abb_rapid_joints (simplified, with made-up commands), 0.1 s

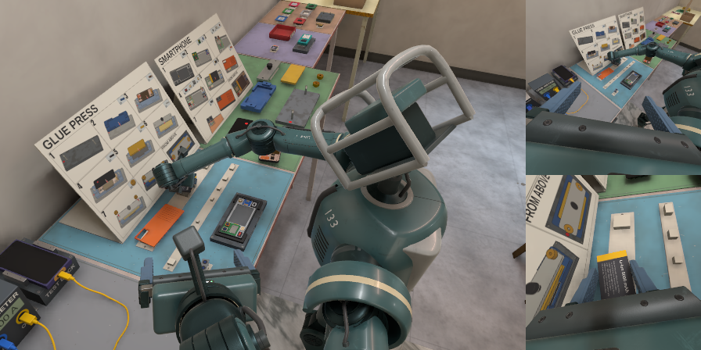R joints 83 12 -107 47 -121 94 122, 621 -269 36, 10 -69 -72, -99 -15 0, 57. L joints 59 96 -1 108 -36 86 -24, 293 314 492, 47 -72 -50, -87 -48 -12, 110. Torso joints 488. Base. Camera 138 585 932, 18 -72 -67, -96 -27 4
T_ROB_R: MoveAbsJ [83.0,11.9,-107.1,47.1,-120.7,94.0,121.6], v10, fine, tool0;
T_ROB_R: g_MoveTo 56.5;
T_ROB_L: MoveAbsJ [58.8,95.8,-0.9,108.0,-36.3,85.7,-24.4], v10, fine, tool0;
T_ROB_L: g_MoveTo 110.0;
Set_torso [488.5];
Set_base [0.0,0.0,0.0];

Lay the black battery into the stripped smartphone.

T_ROB_R: MoveAbsJ [85.5,17.5,-107.9,60.5,-122.4,93.8,122.3], v600, fine, tool0;
T_ROB_R: g_MoveTo 54.5;
T_ROB_L: MoveAbsJ [58.9,95.8,-0.9,108.1,-36.3,85.7,-24.4], v10, fine, tool0;
Set_base [-0.1,0.0,0.0];
